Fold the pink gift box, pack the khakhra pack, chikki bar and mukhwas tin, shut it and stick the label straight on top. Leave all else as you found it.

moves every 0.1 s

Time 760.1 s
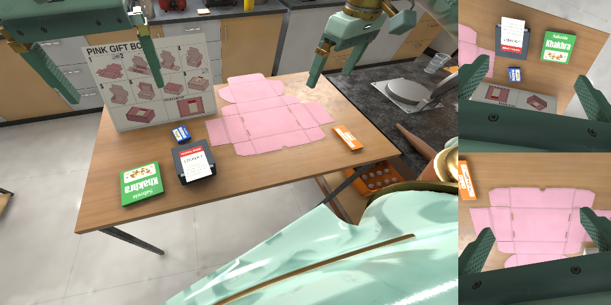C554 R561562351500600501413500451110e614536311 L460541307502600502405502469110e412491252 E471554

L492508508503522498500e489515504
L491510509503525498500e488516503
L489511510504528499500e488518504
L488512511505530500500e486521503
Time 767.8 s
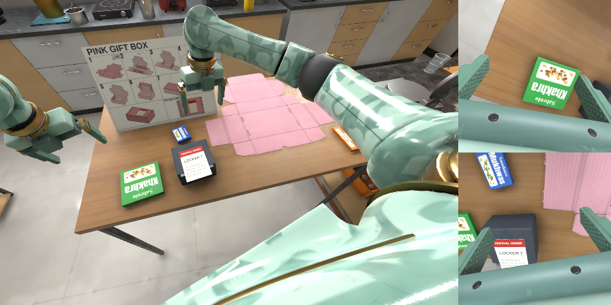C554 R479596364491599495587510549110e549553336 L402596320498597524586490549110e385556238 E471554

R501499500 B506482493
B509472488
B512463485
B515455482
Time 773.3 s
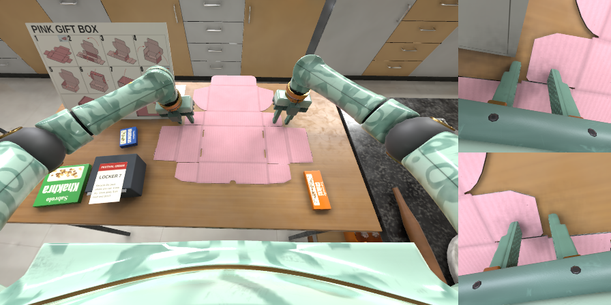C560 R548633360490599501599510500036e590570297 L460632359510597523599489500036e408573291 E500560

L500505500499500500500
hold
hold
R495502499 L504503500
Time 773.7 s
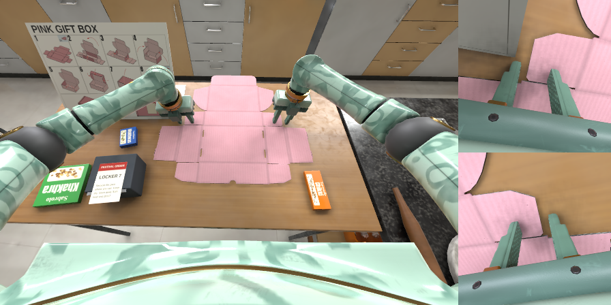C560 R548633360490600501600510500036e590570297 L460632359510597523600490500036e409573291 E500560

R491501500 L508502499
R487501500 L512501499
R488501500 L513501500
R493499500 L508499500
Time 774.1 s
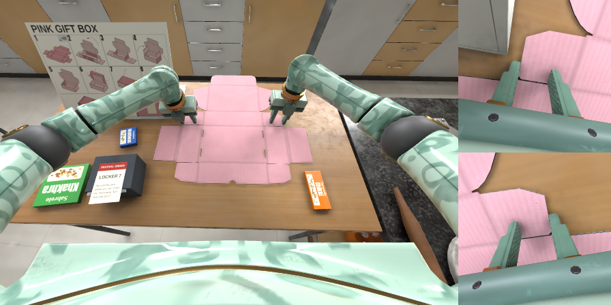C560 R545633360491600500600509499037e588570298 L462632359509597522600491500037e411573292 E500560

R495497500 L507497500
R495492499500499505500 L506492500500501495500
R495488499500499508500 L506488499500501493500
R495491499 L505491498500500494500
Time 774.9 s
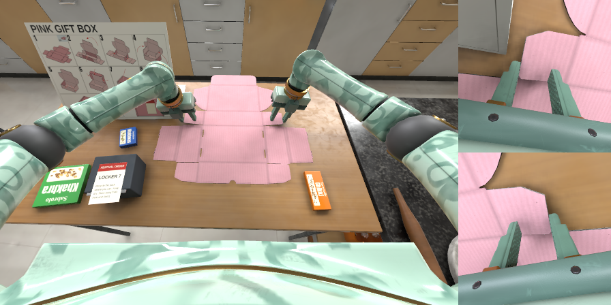C560 R545630360486599500599514500037e590570297 L462629359514597522599486500037e409572291 E500560

R492482499500500512500 L508482499500500488500
R489478499500500514500 L512477499500501486500
R486477499500500515500 L515477499500501485500
R481479499500500515500 L519479499500500484500
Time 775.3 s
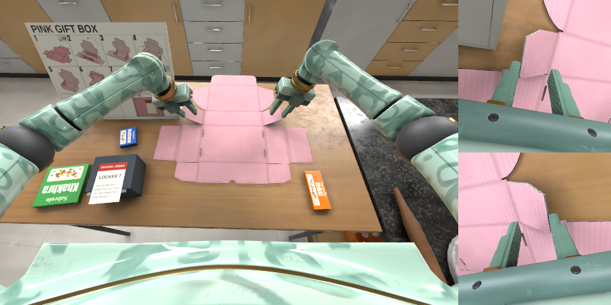C560 R542621360469595500595531500037e594569296 L465620359531592523595469500037e404571289 E500560

R478482500500500515500 L522483498499500485500
R475488500500499515500 L526489498499500486500
R472496500500499513500 L529496498499500487500
R470505500500500512500 L530505498498501488500
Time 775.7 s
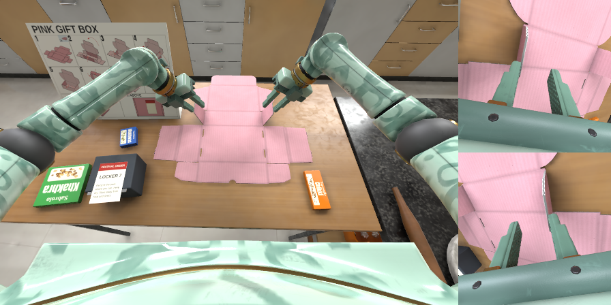C560 R535614360453588501588547500036e593570296 L473614360546586523588453500036e405572290 E500560

R470514500499500510500 L531515499496503490500
R470524500499500505500 L531525499491506494500
R470524501 L531523502488508497500
R476515500 L524516499489507500500
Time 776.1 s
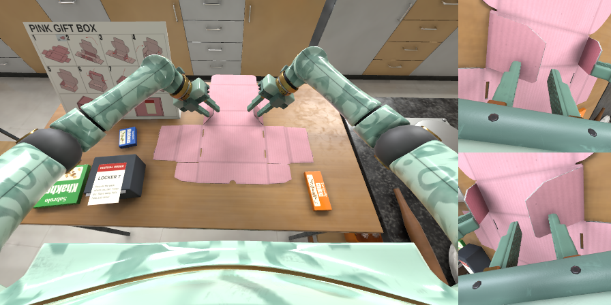C560 R521620359443582500582557499036e586575295 L486619358557581512582442500036e417575292 E500560

R482516498 L518516496492506500500
R489514499 L511514498496503500500
R495510500 L505510500
hold
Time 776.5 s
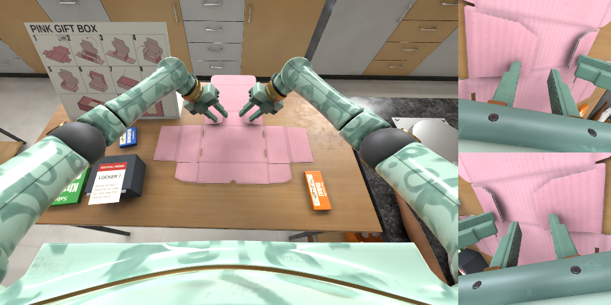C560 R515626359443582500582557500036e580577295 L493626358557582500582443500036e426575295 E500560

R501498499 L499498499
R505485499500500499500 L495486500500500502500
R510473499500500496500 L490473500500500504500
R515469498500500493500 L485469499500500507500
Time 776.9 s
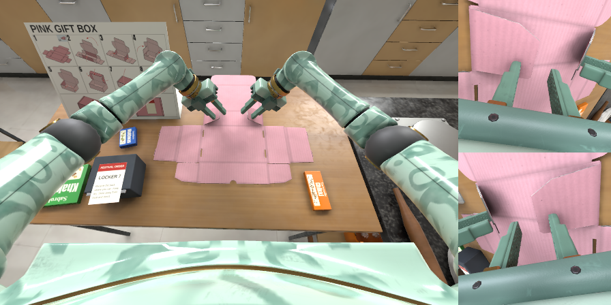C560 R517621359445584501584555500036e583575296 L491621358555584500584445500036e423573296 E500560

R519473493499499490500e517479506 L481473495500500510500
R526476479499499486500 L473476482500500514500
R533479464499500484500 L466479466500500516500
R534488450499500485500 L465487452500500515500
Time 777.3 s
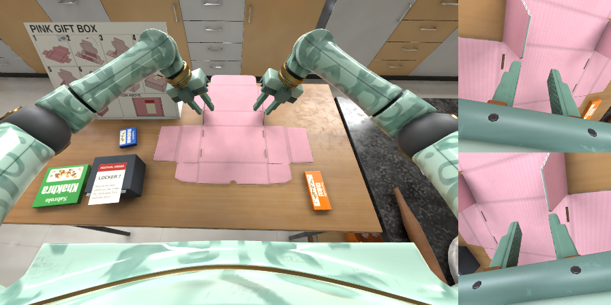C560 R528610351463593501593537500036e596567295 L479610350537593501593463500036e411565296 E500560

R531498443499499486500 L467497445500501514500
R529507441499499487500 L469506443499501513500
R527513443498500489500 L471513445499500511500
R525524445498500490500 L474524447499500509500
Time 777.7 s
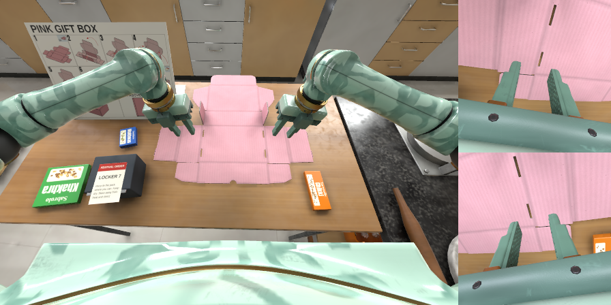C560 R541612327481598501598519500036e612564286 L466612327519598502598481500036e395563287 E500560

R521534451499499492500 L478534452498501508500
R514543466499499495500 L485543466498501505500
R508544481499500497500 L492545481499500503500
R503531492 L497531492
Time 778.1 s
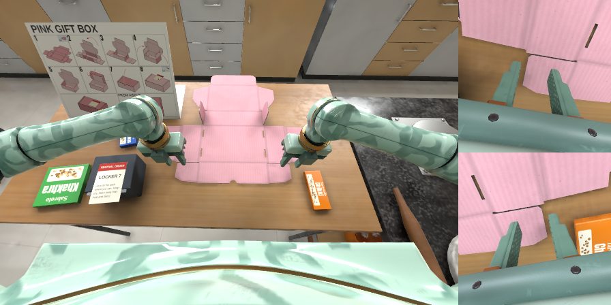C560 R548629312490599500599510500036e617570276 L459629312511599500599489500036e390570278 E500560

R499515497 L500514497
R495505499 L505504499
R491501500 L509501499
R488501500 L512501500
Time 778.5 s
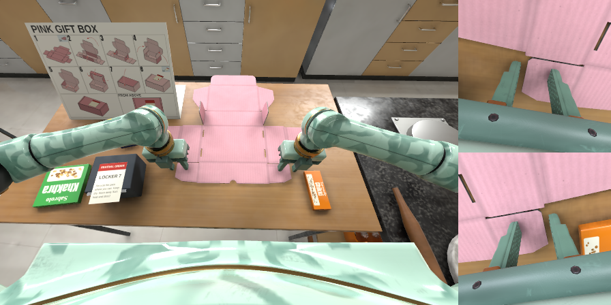C560 R547633312490600500600510500036e615572276 L461633311510600500600490500037e391572278 E500560

R489501500 L511501500
R493499500 L506499501
R494497500 L505497500
R494492500500500505500 L505492500500500495500
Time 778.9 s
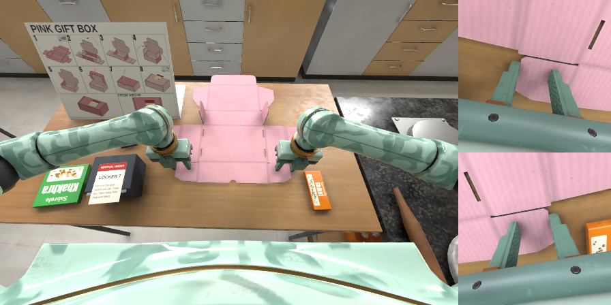C560 R545633311492600500600508500038e614572277 L462633311509600500600491500038e393572280 E500560

R495488499500500508500 L505489499500500492500
R495491499 L505492498
L504496499
hold
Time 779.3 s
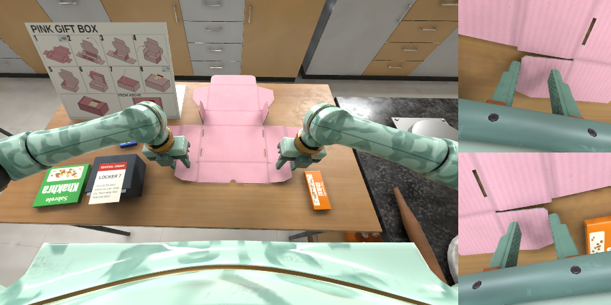C560 R545630312487599500599513500038e616571276 L462630311514599500599486500037e391571278 E500560

hold
R494491499500500507500 L506491499500501493500
R492482499500500512500 L508483499500500488500
R489478499500499515500 L511478498500500485500
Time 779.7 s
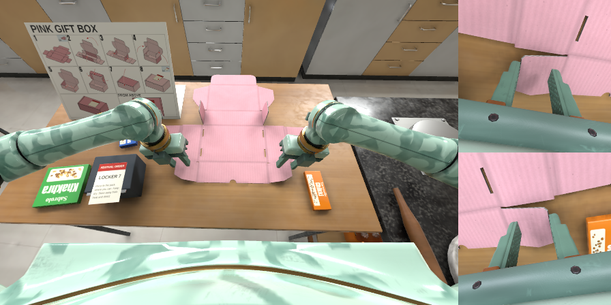C560 R544626312479598500598521499037e618570274 L463626311521598500598479500037e388570276 E500560

R485478499500499516500 L515478498500500485500
R481479500500500516500 L518479498499500485500
R478482500500500515500 L521483499499500484500
R475488500500500514500 L525489499499500485500
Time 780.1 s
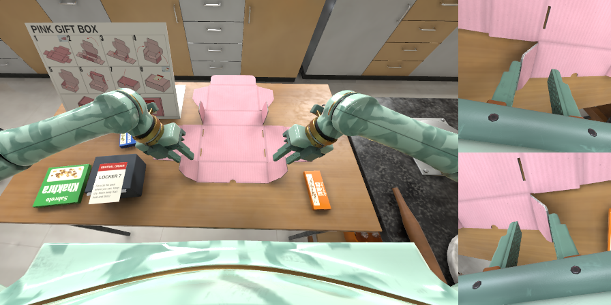C560 R538617312459591501591541500037e621568272 L469616312541591500591459500036e385568274 E500560

R472496500500500514500 L528496498499500487500
R470505500499500513500 L530505498499501488500
R470514500499500510500 L531514498499501490500
R469523500499500506500 L530524498499500494500
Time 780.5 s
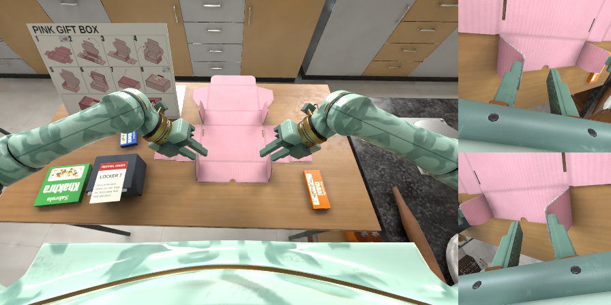C560 R528613313445584501584555500034e618573273 L480613312555584501584445499034e389574275 E500560

R469523501 L531522500
R476517499 L524516499
R482517498 L518516498
R490514500 L510514499
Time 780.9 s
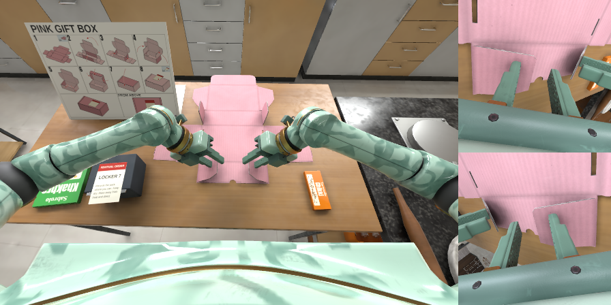C560 R516623311443582500582557500036e610581274 L491623311557582500582443500036e397581276 E500560

R496509501 L504510500
R499504500
R500499499 L500498500
R504485499500500498500 L495485500500500502500
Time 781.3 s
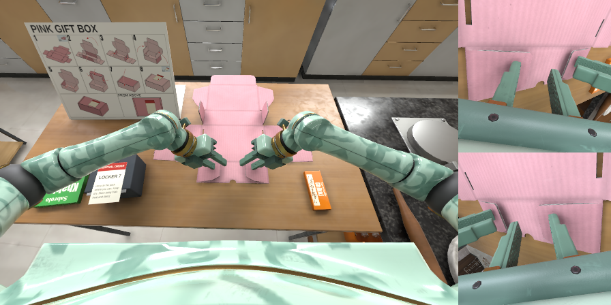C560 R515627311443582500582557500036e609582274 L493626311557582500582443500036e399582276 E500560

R509472500500500496500 L490473500500500504500
R514471501500500493500 L486471501500500507500
R520474502500500490518 L481474503500500510518
R532477508499499485500 L469476510500500514500
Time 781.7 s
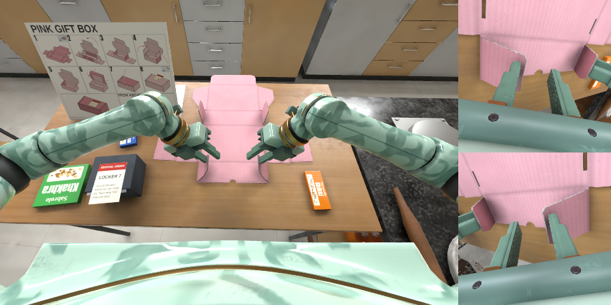C560 R519616312449586501586551500036e612573279 L488616311551586500586449500036e395573281 E500560

R544480515499499482500 L456479517500500518500
R551489522499500482500 L449489523500500519500
R554499526499500483500 L447500527500501518500
R553510528500500485500 L449511529500501514500
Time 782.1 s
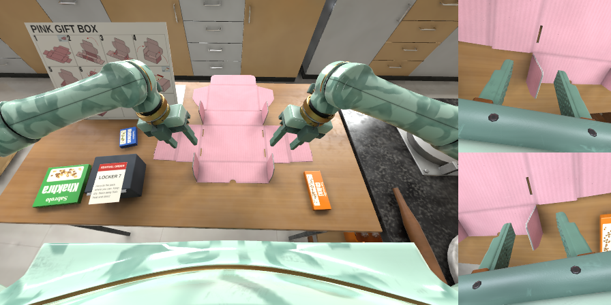C560 R542610321475597500597525500054e616562282 L466610321524597500597476500054e391561284 E500560

R550519527500500488500 L450519529500500511500
R548525526500500491500 L452525528500500509500
R544530525500500494500 L456530526500500507500
R531537517501500496500 L471536517501500505500
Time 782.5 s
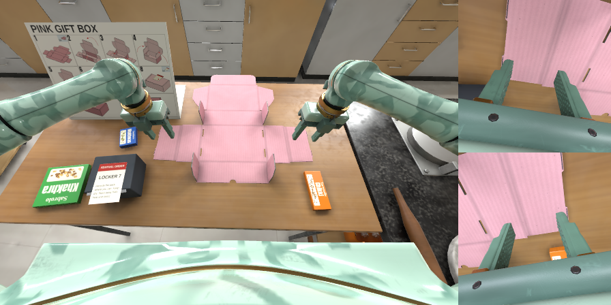C560 R560618332488599500599512500054e618562280 L447619332512599499599488500054e389562282 E500560

R516540508501500497500 L486539508501500503500
R506529503 L495529503
R500514500 L499514500
R496505500 L504505499
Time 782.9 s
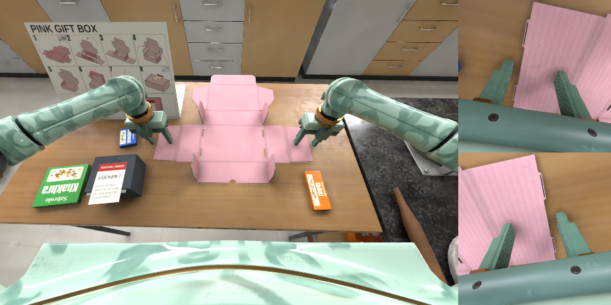C560 R566632335491600500600509500054e616567279 L441632335509600500600491500054e391567280 E500560

R492501499 L508502499
R489501499 L511501499
R490501500 L512501499
R493499500500500502500 L509499500500500498500
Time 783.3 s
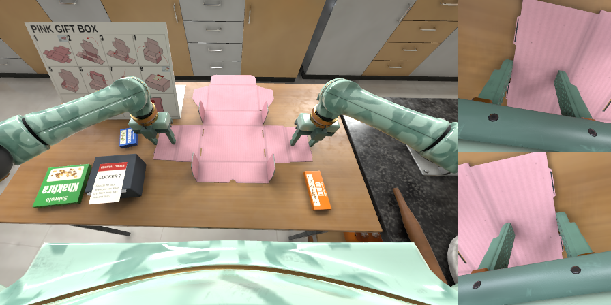C560 R564633335493600500600507500055e614568281 L444633335507600500600493500055e392567282 E500560

R494496500500500504500 L507496500500500496500
R495490500500500507500 L506490499500500492500
R495487499500499509500 L506487498500500490500
R495490499500499508500 L505491498
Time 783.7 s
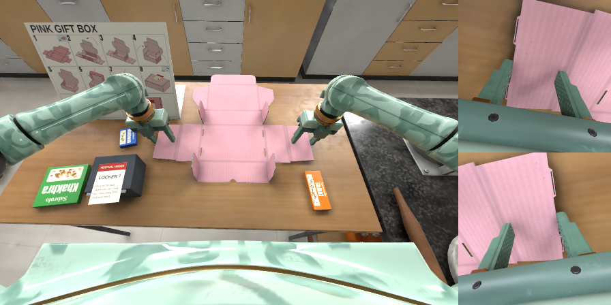C560 R564629336487599500599513500056e616567279 L444629335514599500599486500055e390566280 E500560

L505496499500501496500
hold
R495500499
hold
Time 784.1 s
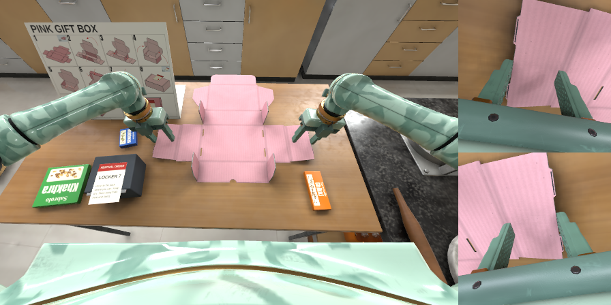C560 R564629336484599500599516500055e617566279 L444628335516599500599484500055e389566280 E500560

R495499499 L505499499500500497500
R494492499500500507500 L506492499500500493500
R491484499500500511500 L509484499499500489500
R487478499500500513500 L513478499499500487500
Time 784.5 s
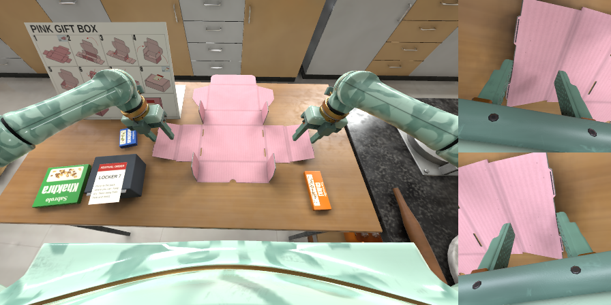C560 R563625336478597500597522500056e619565277 L445625335523597500597477500055e388565279 E500560

R486479499500500512500 L514479499500500488500
R498495499500500502500 L502495499500500498500
R512513499499500492500 L488513499500501508500
R514523500499500491500 L487523499500501510500
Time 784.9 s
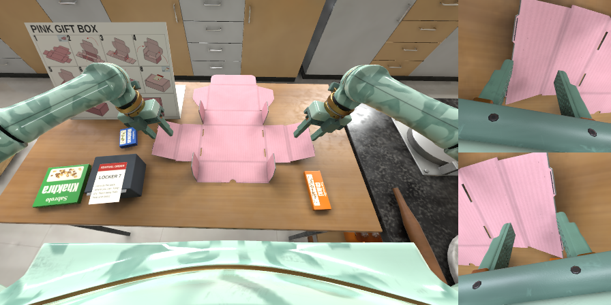C560 R563623335476597500597524500054e619564277 L444623335524597500597476500054e387564278 E500560

R509525500500500493500 L492525499500500507500
R503519499 L498518499
R498510499501500500500 L502509500500500499500
R494503499501500502500 L505503500500500498500
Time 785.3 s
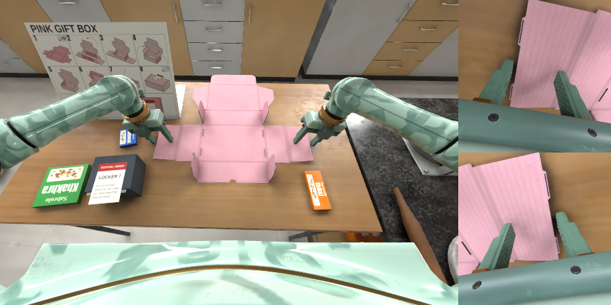C560 R565631335482598500598518500054e618567277 L443631335519598500598481500054e389567278 E500560

R493499499500500503500 L507499499500500498500
R493493500500500504500 L507494499501500497500
R493488500500500505500 L507488499500500495500
R491484500500500508500 L508483499500500491500
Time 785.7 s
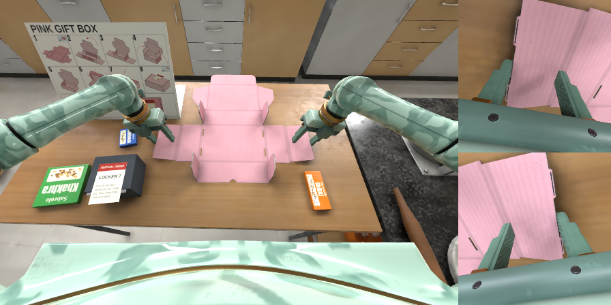C560 R563629335478597500597522500056e618567277 L444629335522597500597478500055e388567278 E500560

R490481500500500512500 L510481500500500488500
R487480499500500515500 L513481499500500485500
R484480500500500517500 L516480499500500483500
R482479500501500517500 L518479499499500483500
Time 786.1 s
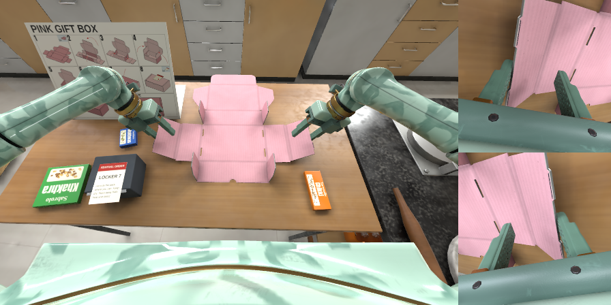C560 R559620335459591500591541500055e621566274 L449620335541591501591459500054e385566275 E500560

R480478500501500515500 L520478499499500485500
R476478500500500510500 L525478499500500490500
R472478500 L529478499
R470478500 L530478500
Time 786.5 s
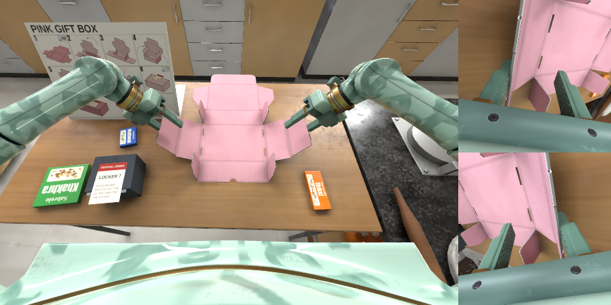C560 R549611335446584500584554500054e620565276 L459611335554584500584446500054e386566277 E500560

R469480500500500499500 L531480500500500501500
R470485500500500497500 L530485499500500503500
R477491500500500497500 L523491499500500503500
R501500500500500500500 L498500499500500500500
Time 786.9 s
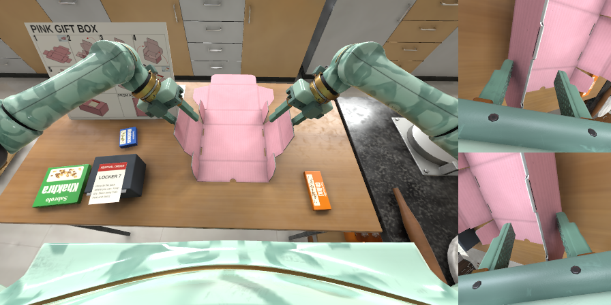C560 R537604335450586500586550500054e614564283 L471604335551586500586449500054e392564284 E500560

R527509499500500502500 L473509500500500498500
R537517498500500499500 L463517500500500501500
R539521499500500494500 L462521500500500506500
R536520500500500488500 L464520500500501512500
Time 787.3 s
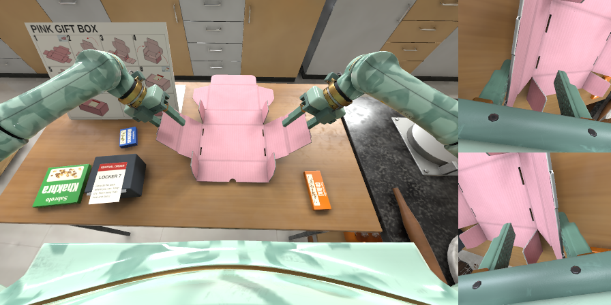C560 R551611335452588500588548500054e620564277 L457611335548588500588452500054e387564278 E500560

R533515499500500483500 L467515501501501517500
R528504499500500483500 L472504501501500517500
R521492499500500486500 L479491500500499515500
R510478499500500488500 L490477500500500512500
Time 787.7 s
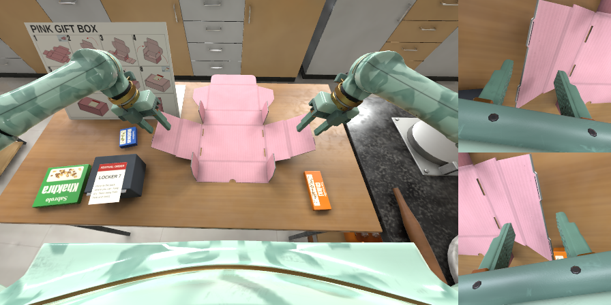C560 R563613335474596500596526500054e621560277 L445613335526596500596474500054e385560279 E500560

R498468500499500490500 L502468499500499510500
R486474500499505494500 L511473494499494506500
R476484500498511497500 L519482489499488503500
R464486500498518498500 L530482482498482502500
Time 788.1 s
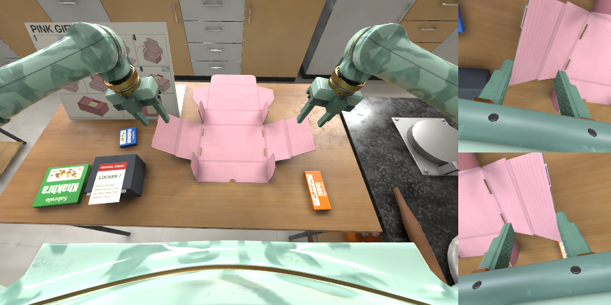C560 R558602335483599501598517491054e618555284 L449602333516599501598484510054e387553284 E500560

R454484500498524498500 L538478478498476502500
R451482500497526497500 L540479475497472503500
R451483500497527497540 L539483472495469503460
R453494500497532497540 L529496469492466505460
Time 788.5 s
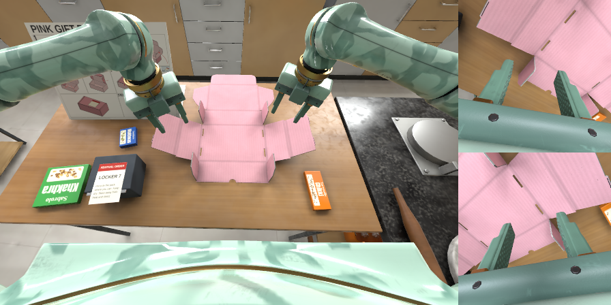C560 R537595335488599503588512454069e605549297 L466593322511599502587489549045e394545292 E500560

R458506500497537497531 L518509467489463508460
R467520500497539497500 L510517467488462509485
R475531500497539497500 L507520467487463508500
R478535500497540497500 L506522467487463508500
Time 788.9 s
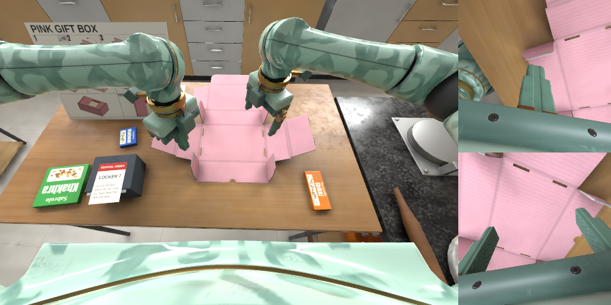C560 R522601335494600503555506417100e590548304 L472599310502600491553507584000e402541298 E500560

R479534500497539497500 L506521468487464509500
R483528500498531497500 L505517474489471507500
R488519499499522498500 L503512482492479505500
R494509499499512499500 L501506489496489502500
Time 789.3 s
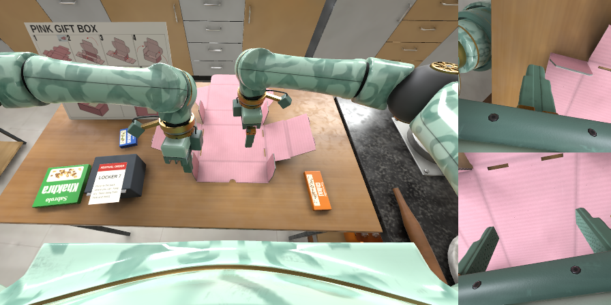C560 R513616335500600500503500400100e580552307 L475608297500596472503528596000e405542299 E500560

R498503499
L500500499500500500500
hold
R500502500 L500501500
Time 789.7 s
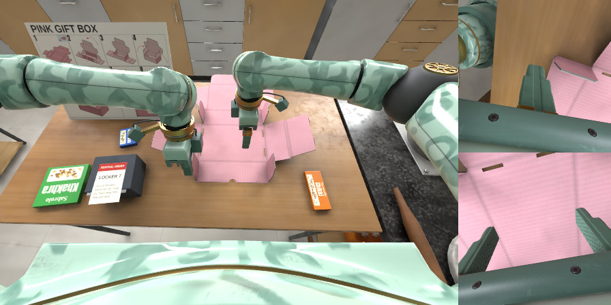C560 R513617335500600500500500400100e579552307 L475609296500596471500529596000e405543299 E500560

R500516501 L500509498
R500531502 L501519497
R500533502 L501522498
R500528501 L500521499
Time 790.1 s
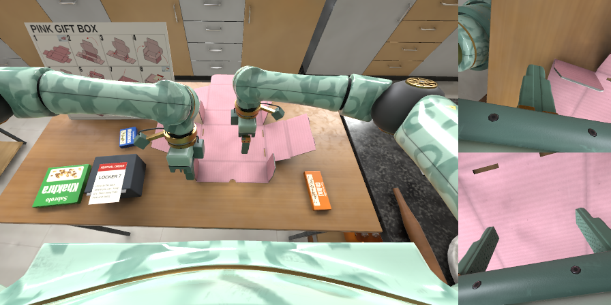C560 R513628336501600499500499400100e577559305 L475615295500596471500529596000e406547299 E500560

R500521500 L500517501
R500515500 L500513504
R501508500 L500505507
R501508499 L500498509
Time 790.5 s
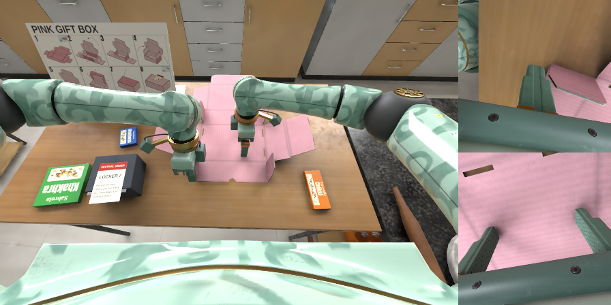C560 R513633337500600501500501400099e576562305 L475621297500596471500529596000e406551299 E500560

L501492511
L501489512
L500488515
L500489518
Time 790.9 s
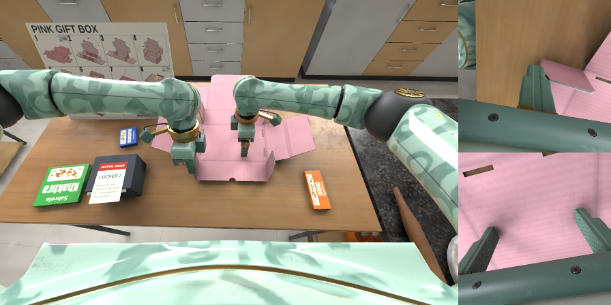C560 R513633337500600501500501400099e576562305 L475618301500596471500529596000e407548300 E500560

L500490521
L500493524
R501508499499499500500 L500496526
L500499527
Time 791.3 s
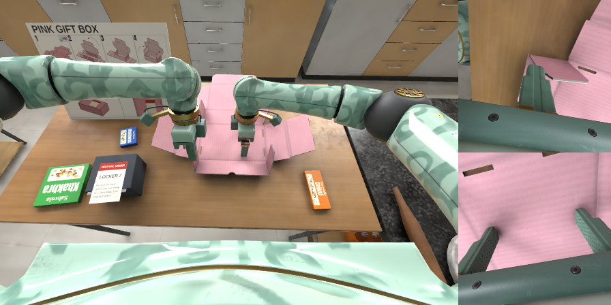C560 R513633337500600501499501400099e576562305 L475613311500595470500530595000e409545302 E500560

L499503526
L499507525
L499511522
L499513518
